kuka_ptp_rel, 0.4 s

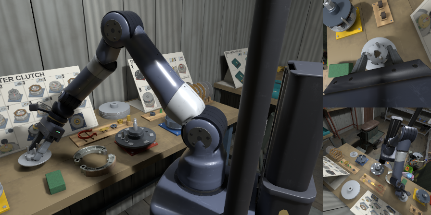R joints 0 49 82 59 45 73, 613 141 54, 28 61 -74, 91 -42 0, 57. Torso joints 499. Base. Camera -61 591 517, 37 -84 -39, -91 -40 1

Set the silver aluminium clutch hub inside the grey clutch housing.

PTP_REL {A1 4.75, A2 -15.69, A3 21.85, A4 10.99, A5 -10.49, A6 -2.35}
GRIP(47.1)
